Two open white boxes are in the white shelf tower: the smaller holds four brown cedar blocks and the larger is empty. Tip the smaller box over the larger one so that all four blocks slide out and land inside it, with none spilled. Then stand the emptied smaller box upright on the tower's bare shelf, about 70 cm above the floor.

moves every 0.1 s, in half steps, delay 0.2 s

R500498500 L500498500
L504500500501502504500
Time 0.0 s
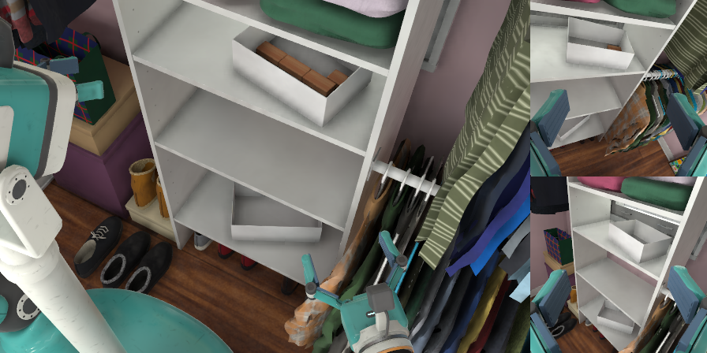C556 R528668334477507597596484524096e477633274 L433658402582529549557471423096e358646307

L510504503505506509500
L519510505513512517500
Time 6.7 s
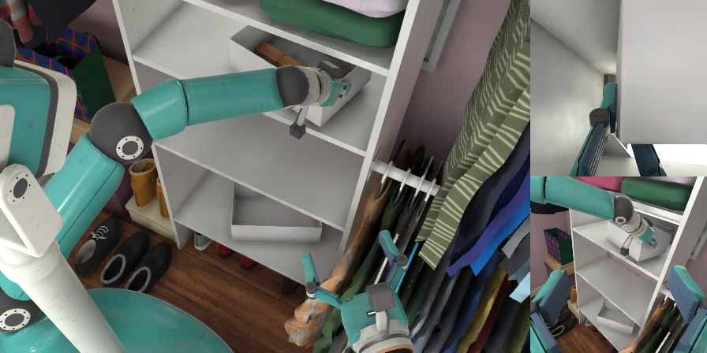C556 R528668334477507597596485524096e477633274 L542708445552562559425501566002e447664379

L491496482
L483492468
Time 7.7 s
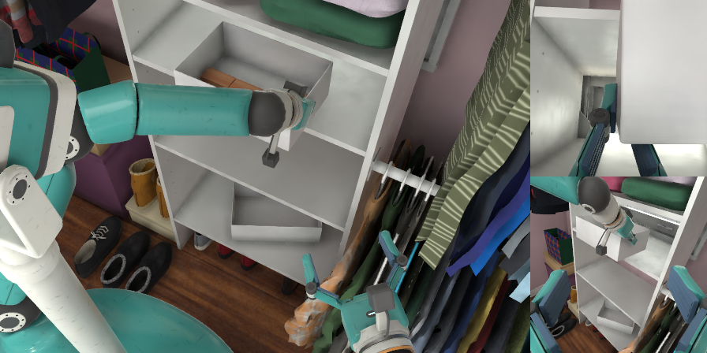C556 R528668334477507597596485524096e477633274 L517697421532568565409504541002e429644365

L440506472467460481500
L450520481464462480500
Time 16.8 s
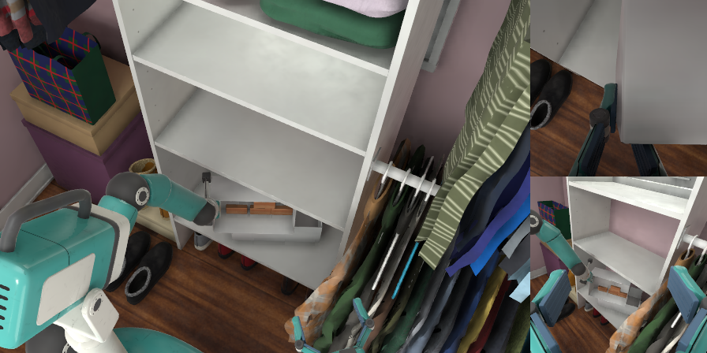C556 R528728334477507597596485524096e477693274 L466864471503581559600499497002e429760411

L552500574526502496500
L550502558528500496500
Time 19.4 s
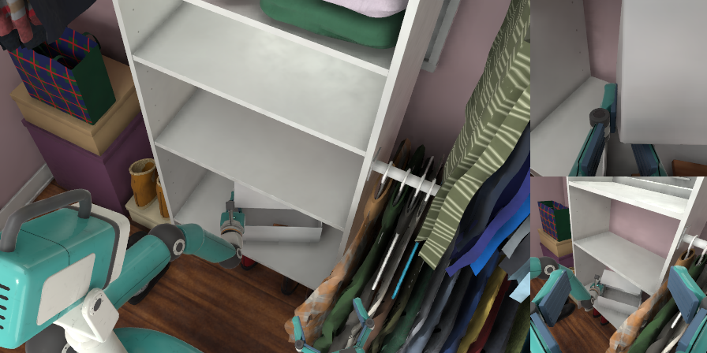C556 R528728334477507597596485524096e477693274 L481868477505522597600499495002e443794403

L466462451478508504500
L465460449473518508500
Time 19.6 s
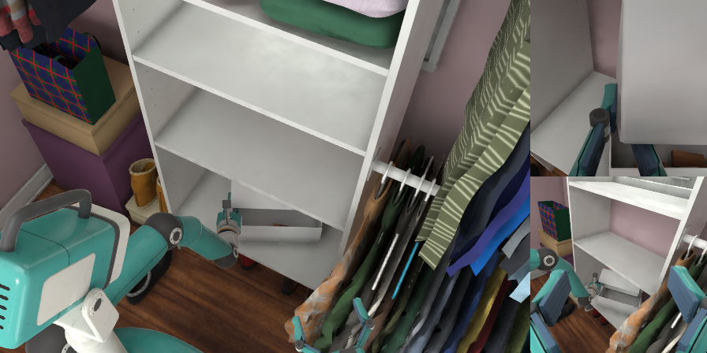C556 R528728334477507597596485524096e477693274 L476864471506531595600500494002e441784406

L466458445468532517500
L468456439466544524500
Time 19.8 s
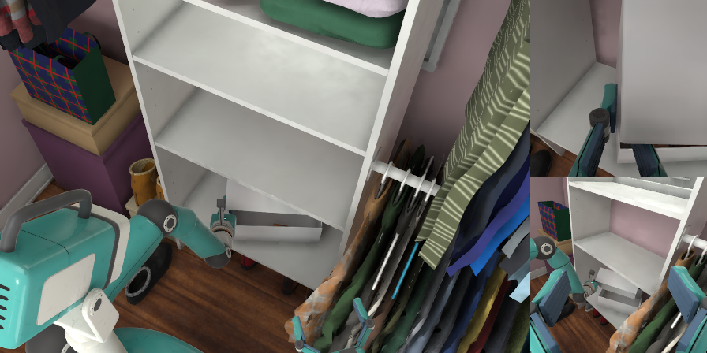C556 R528728334477507597596485524096e477693274 L474860467511538592599502488002e437773408

L475452435468556529500
L483446434474564532500
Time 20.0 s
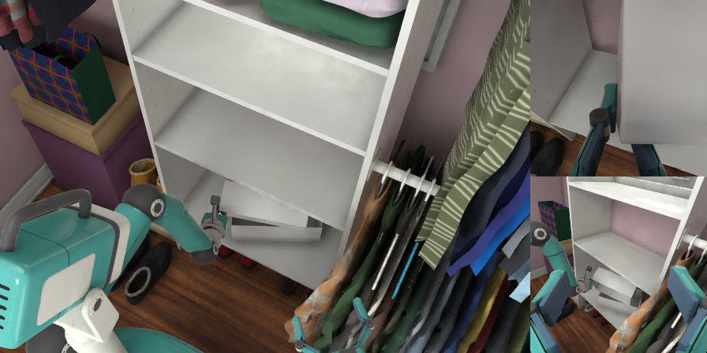C556 R528728334477507597596485524096e477693274 L470856460521551584595508471002e430760410

L490440435482568531500
L500436440489572528500
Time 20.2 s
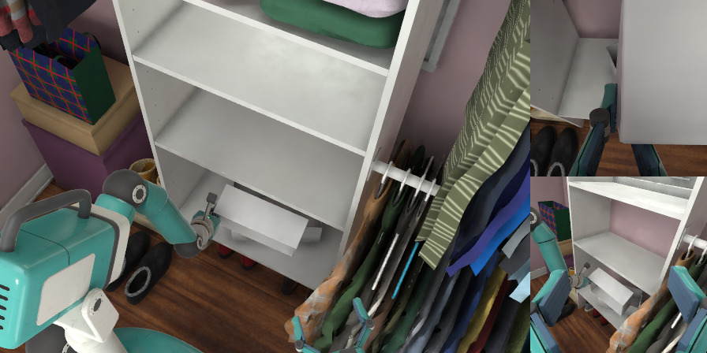C556 R528728334477507597596485524096e477693274 L468851453532562572585515449002e422748410

L511428444499574526500
L518422448506574526500
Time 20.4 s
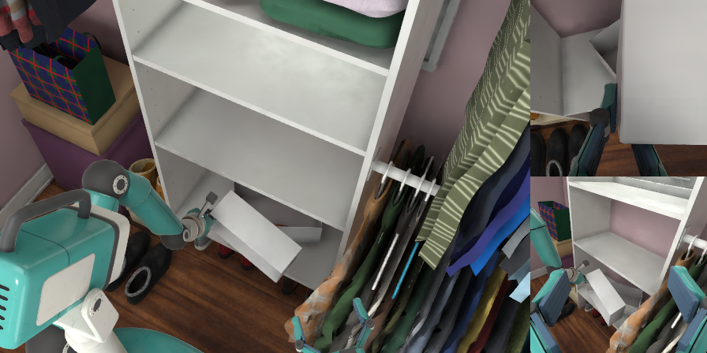C556 R528728334477507597596485524096e477693274 L468844447542569559566521428002e415738408

L524416452511574524500
L530414454516574524500
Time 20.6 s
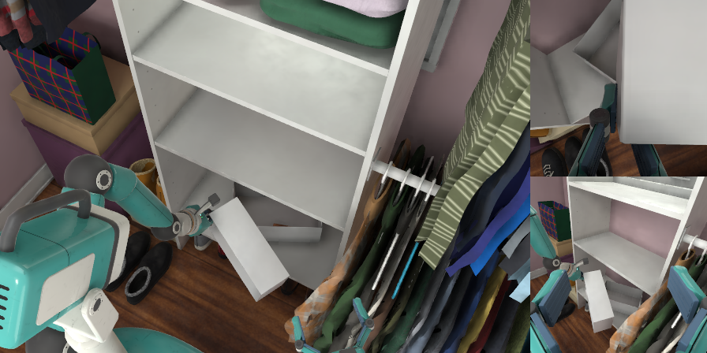C556 R528728334477507597596485524096e477693274 L470836441550572548542528414002e411729403

L530412456521572526500
L533410457525570527500
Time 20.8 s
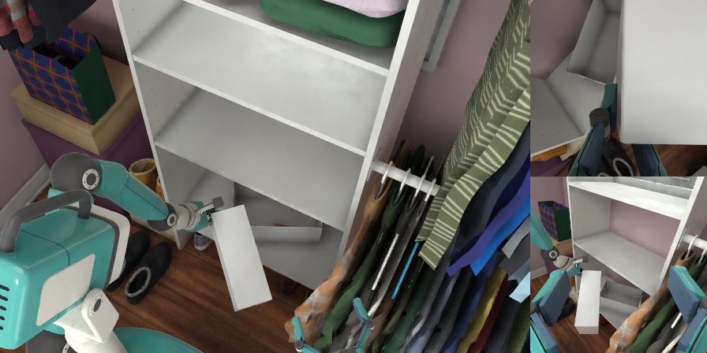C556 R528728334477507597596485524096e477693274 L473827436555575537514535408002e408722398

L531408458529568530500
L530410461532564533500
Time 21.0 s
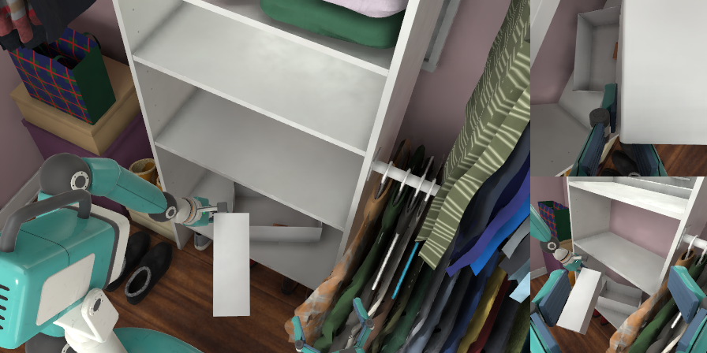C556 R528728334477507597596485524096e477693274 L477815431555578528479546414002e406715392

L529412463536562533500
L528416468539558534500
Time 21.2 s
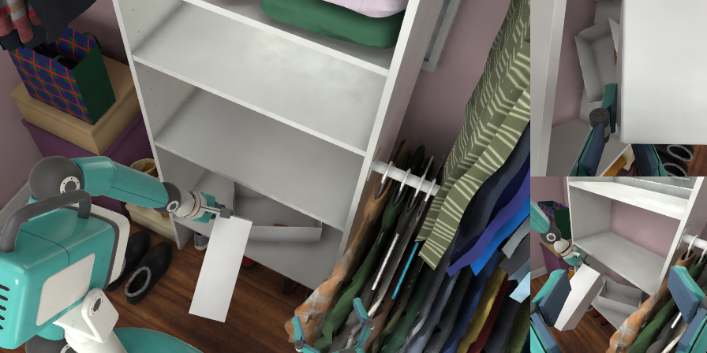C556 R528728334477507597596485524096e477693274 L479808428553581526460551424002e406709386

L527420475542554535500
L526424479544552537500
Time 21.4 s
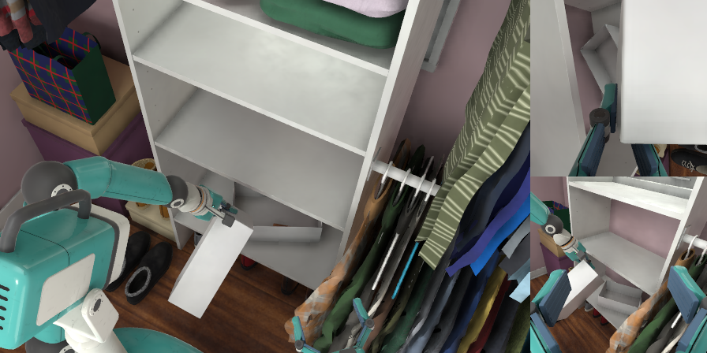C556 R528728334477507597596485524096e477693274 L482799425548584527438554443002e406705380

L529428487547548540500
L532432499549544539500
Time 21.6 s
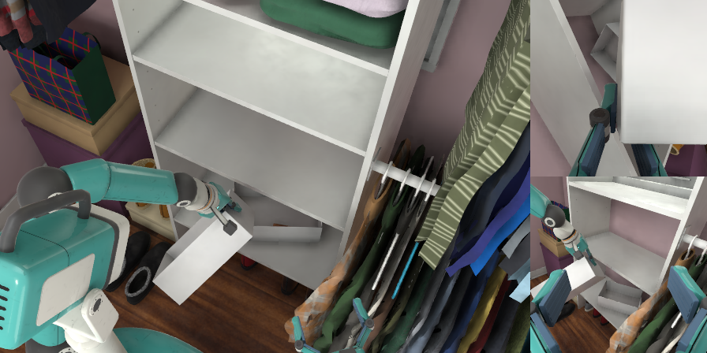C556 R528728334477507597596485524096e477693274 L486789422540585534418550472002e407703375

L538442509551542538500
L547452521553540537500
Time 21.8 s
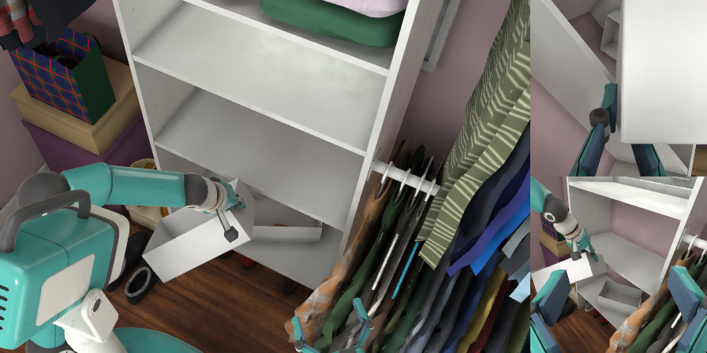C556 R528728334477507597596485524096e477693274 L489782422534583544409540495002e410701372

L564468538555538537500
L581486554553536533500
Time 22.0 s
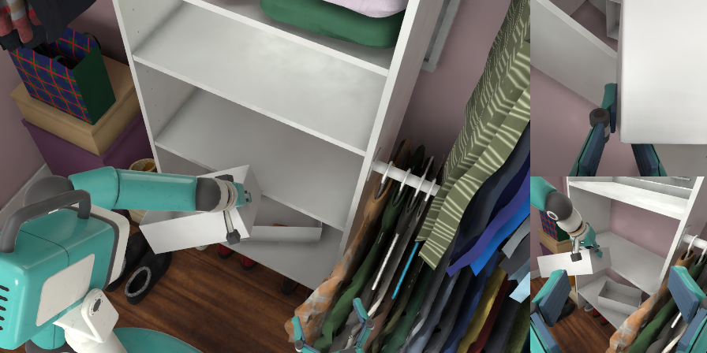C556 R528728334477507597596484524096e477693274 L495778425530577556405526516002e415701370

L591512570544532524500
L594532577531528514500
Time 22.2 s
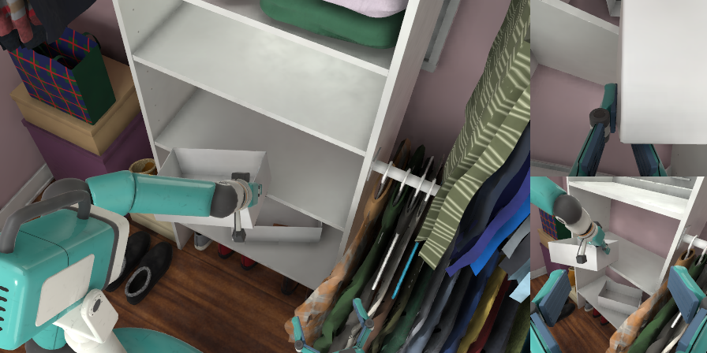C556 R528728334477507597596484524096e477693274 L502777430529571564405513529002e423704372

L589544581519522505500
L581546582513516501500
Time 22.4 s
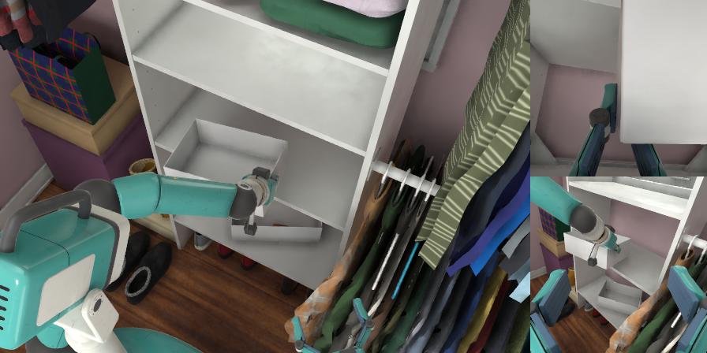C556 R528728334477507597596485524096e477693274 L515782440533564569409502542002e432711376

L563538581506510500500
L545528573
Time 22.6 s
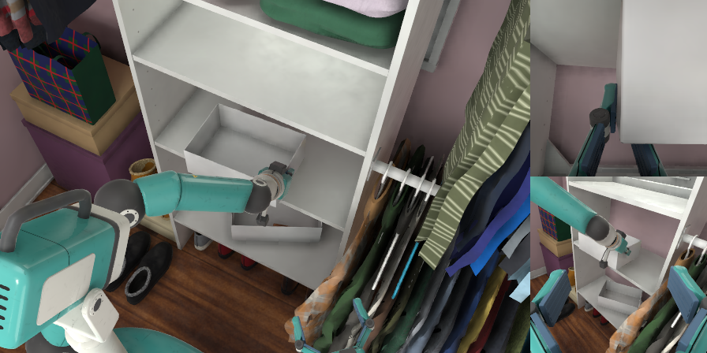C556 R528728334477507597596485524096e477693274 L523787449537562570411500546002e440719381

L529524558
L520526541502500499500
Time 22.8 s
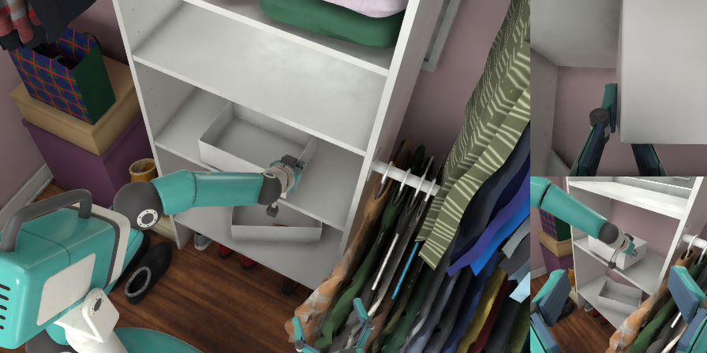C556 R528728334477507597596485524096e477693274 L526789455537562569412500547002e444727384

L512524525
L505518513
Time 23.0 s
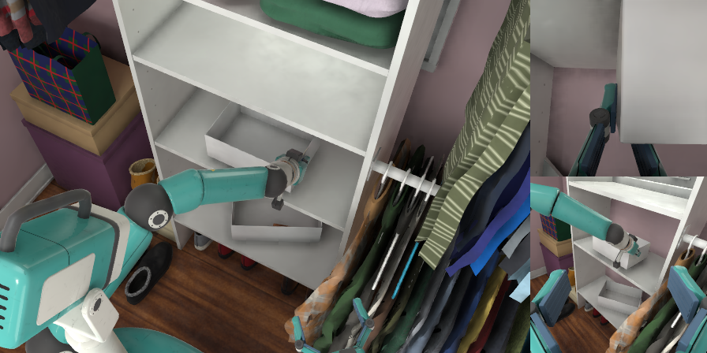C556 R528728334477507597596485524096e477693274 L529793460537561570412500548002e447732387

L502510506
L499504503
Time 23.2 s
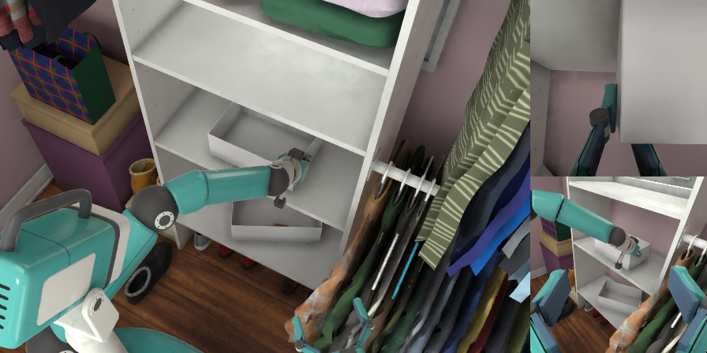C556 R528728334477507597596485524096e477693274 L530795461538561570412500548002e448734387

hold
hold
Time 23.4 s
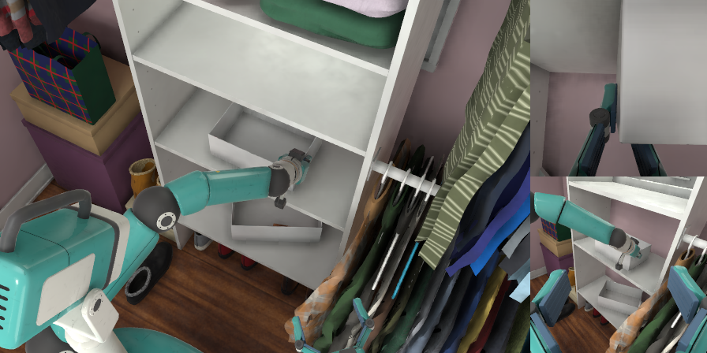C556 R528728334477507597596485524096e477693274 L530795461537561570412499547002e449735388

L500498500
hold
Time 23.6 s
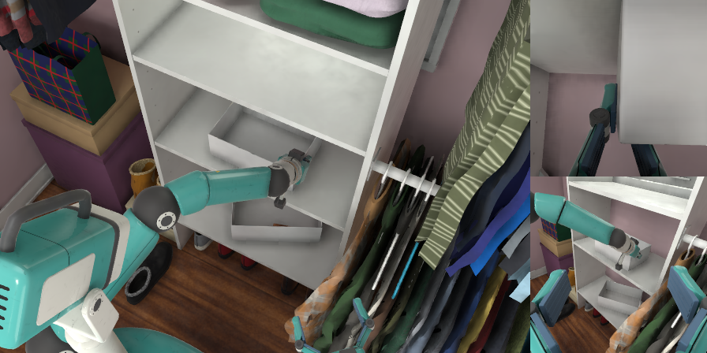C556 R528728334477507597596485524096e477693274 L529795461537561570412500548002e449735388

L500500500500500500514
hold
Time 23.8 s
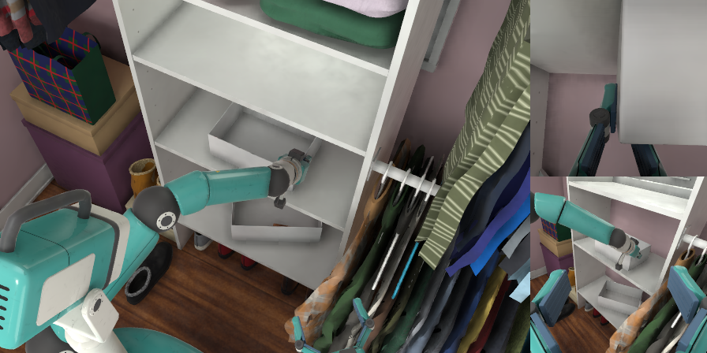C556 R528728334477507597596485524096e477693274 L530795461537561570412500548002e449735388

hold
hold
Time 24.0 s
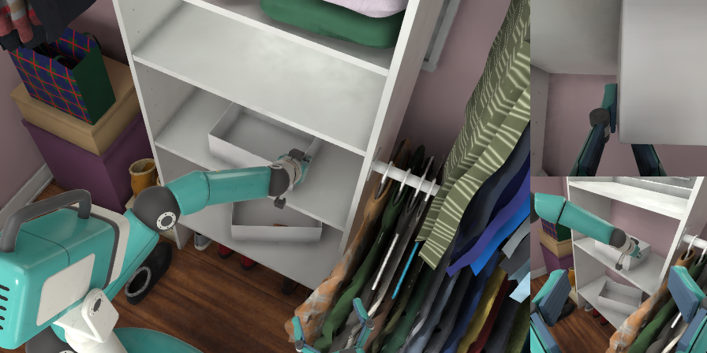C556 R528728334477507597596485524096e477693274 L530796461537562569412499548006e449735388

hold
hold
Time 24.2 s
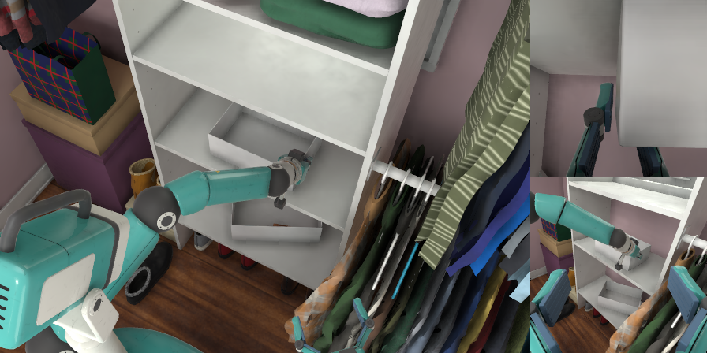C556 R528728334477507597596485524096e477693274 L529796461537562569412499548020e449735388

L499494498500500500505
L498492494
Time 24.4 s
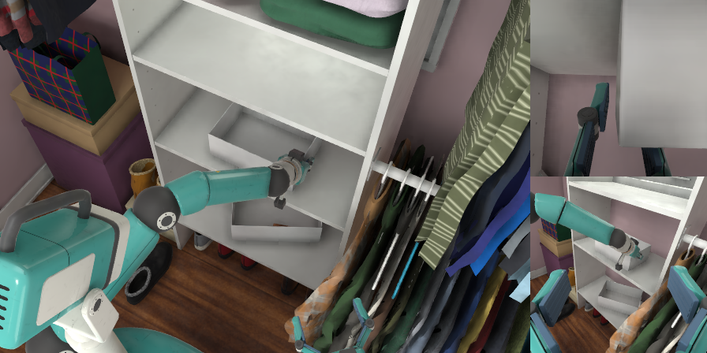C556 R528728334477507597596485524096e477693274 L530796461537561570412499548020e449735388

L496486489500500500503
L489478478
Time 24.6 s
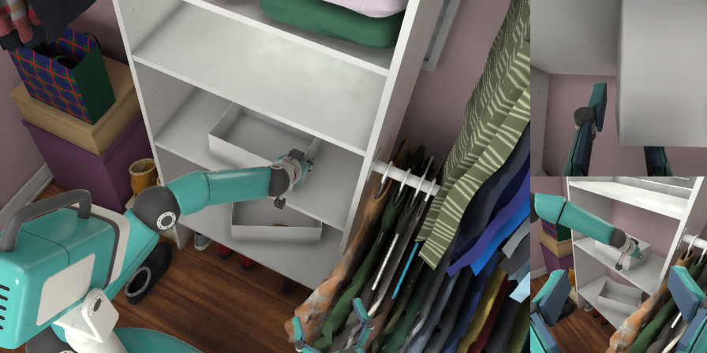C556 R528728334477507597596485524096e477693274 L529795461537562569412499548025e448735388

L483468468500500500508
L476460454
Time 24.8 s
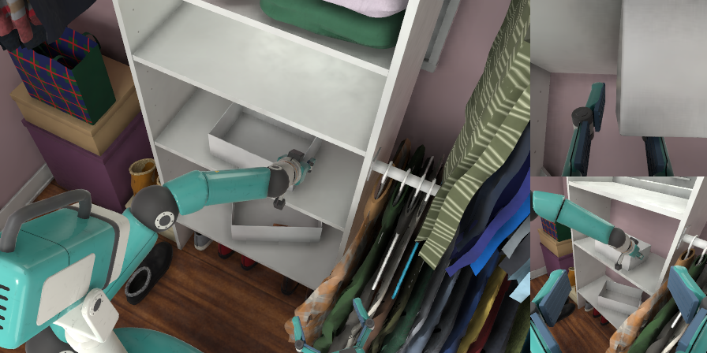C556 R528728334477507597596485524096e477693274 L528793459537562569412499548028e447732387

L468456444500498500520
L463456433
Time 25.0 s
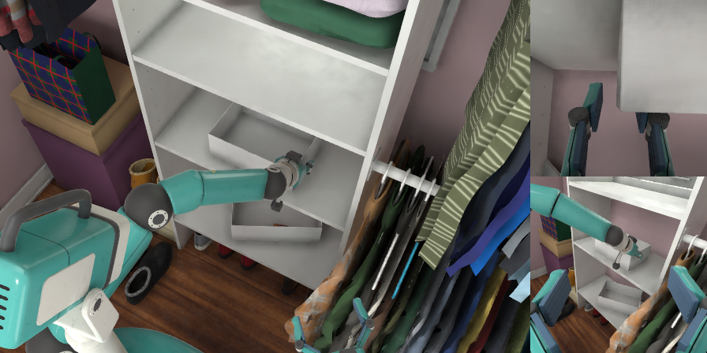C556 R528728334477507597596485524096e477693274 L525788453537561570412499548038e444726384

L460460425500500500524
L458466420
